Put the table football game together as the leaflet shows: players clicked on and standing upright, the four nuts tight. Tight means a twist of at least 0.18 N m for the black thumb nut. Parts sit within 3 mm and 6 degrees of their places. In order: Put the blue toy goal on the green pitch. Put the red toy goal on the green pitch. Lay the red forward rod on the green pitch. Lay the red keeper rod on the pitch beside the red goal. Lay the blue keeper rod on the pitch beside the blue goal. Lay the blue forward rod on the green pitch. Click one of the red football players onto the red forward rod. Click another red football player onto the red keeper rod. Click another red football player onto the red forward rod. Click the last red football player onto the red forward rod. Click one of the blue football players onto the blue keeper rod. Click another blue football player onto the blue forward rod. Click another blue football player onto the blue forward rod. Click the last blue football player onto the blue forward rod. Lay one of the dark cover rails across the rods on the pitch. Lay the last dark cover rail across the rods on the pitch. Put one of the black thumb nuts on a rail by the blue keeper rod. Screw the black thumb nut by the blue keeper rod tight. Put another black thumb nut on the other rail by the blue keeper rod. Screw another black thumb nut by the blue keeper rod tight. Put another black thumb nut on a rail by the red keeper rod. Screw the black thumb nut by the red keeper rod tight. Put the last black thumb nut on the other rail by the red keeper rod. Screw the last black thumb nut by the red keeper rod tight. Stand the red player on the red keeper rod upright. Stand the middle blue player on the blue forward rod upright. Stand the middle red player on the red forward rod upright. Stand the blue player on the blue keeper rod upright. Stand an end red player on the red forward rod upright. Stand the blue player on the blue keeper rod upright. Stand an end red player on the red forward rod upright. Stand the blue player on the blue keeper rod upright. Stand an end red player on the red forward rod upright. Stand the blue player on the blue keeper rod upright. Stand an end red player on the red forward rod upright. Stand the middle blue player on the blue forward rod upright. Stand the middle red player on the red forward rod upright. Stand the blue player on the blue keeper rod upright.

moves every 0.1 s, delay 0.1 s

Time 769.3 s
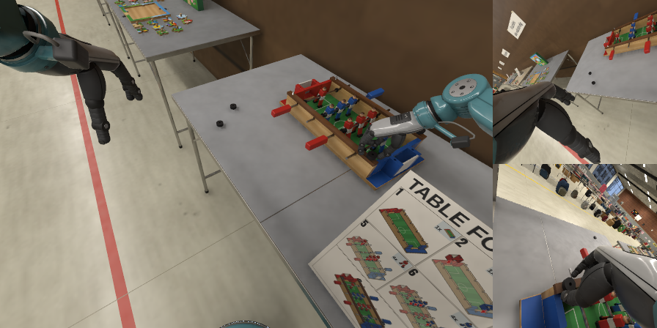C551 R589610356500600500405500531020t515523625i515571626m507543574e612551282 L449555329500600497492497400096t515512623i521394624m504394625e385539285

hold
hold
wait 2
Rt500506500i500494500
hold
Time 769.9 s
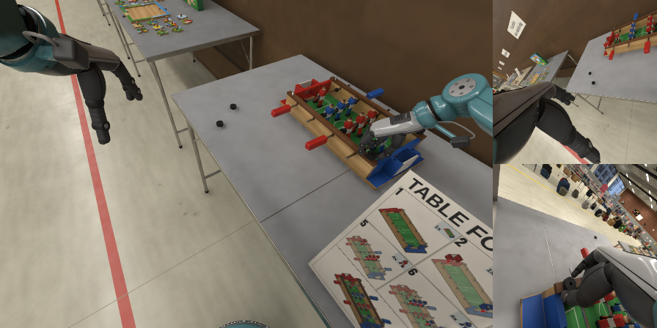C551 R589610356500600500405500531019t515523625i515571626m507543574e612551282 L449555329500600497492497400096t515512623i521394624m504394625e385539285

Rt500506500i500493500
Rt500500499i500493500
Ri501493500
Rt500507498i501494498
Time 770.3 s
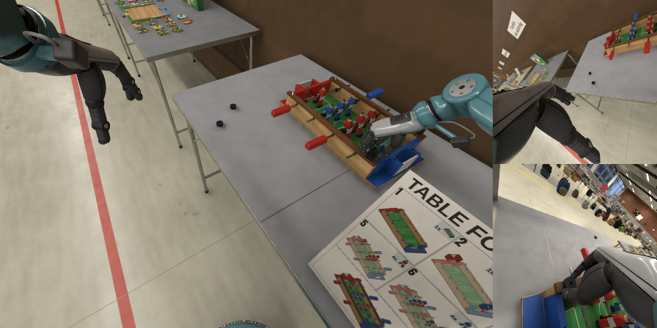C551 R589610356500600500405500531013t515526625i515564626m507543574e612551282 L449555329500600497492497400096t515512623i521394624m504394625e385539285

Rt502520495i503485494m500500498
Rt503529491i504476490m500500497
R500500500500508500500t504531489i505474488m500500497
R501501500500522500500i505473488m500500497
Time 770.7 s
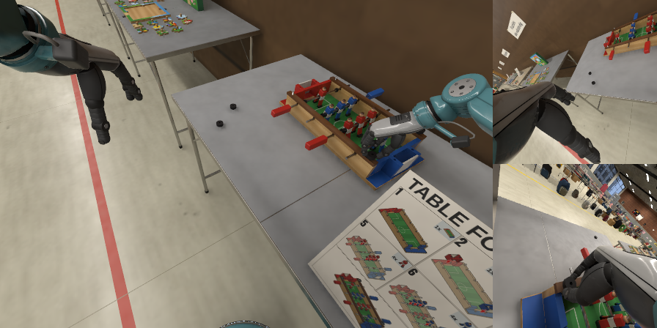C551 R589610356501600500406501535010t514528624i515562625m507544571e613551281 L449555329500600497492497400096t515512623i521394624m504394625e385539285

R501501500500532500500m500500497
R501501500500535500500m500500497
R502501500500536501500m500500497
R502501500500536501500
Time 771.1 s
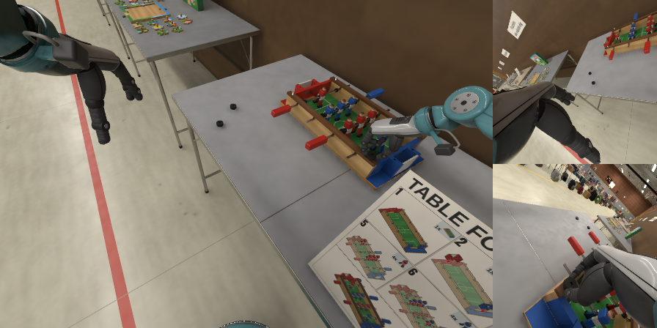C551 R589610356501600500433501574009t511529624i518562625m507544568e622549271 L449555329500600497492497400096t515512623i521394624m504394625e385539285

R502501500500536500500t509529489m500500497e510488490
R502501500500536500500
R502501500500537500500t512529489m500500497
R502501500500537500500
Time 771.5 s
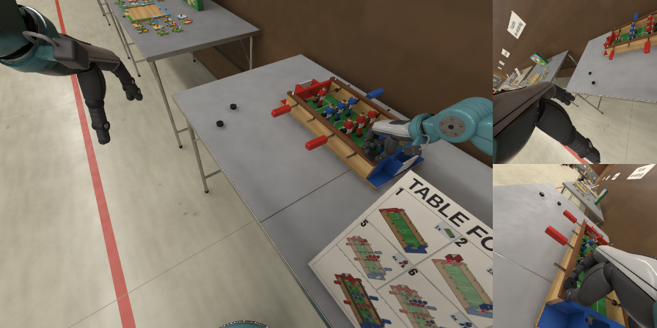C551 R589610356500600499485501599009t509529624i518562625m507544564e625546268 L449555329500600497492497400096t515512623i521394624m504394625e385539285

R502501500500537500500
R502501500500537500500t515529489m500501499
R500500500500487500500
Rt518529489
